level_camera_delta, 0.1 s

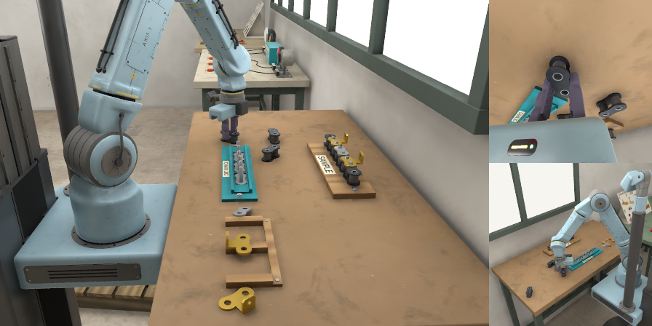R -34 398 1129, 0 100 0, 59 0 81, 24. Camera 422, 0 40 92, 100 0 0

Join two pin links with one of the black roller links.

R500496500500500500491
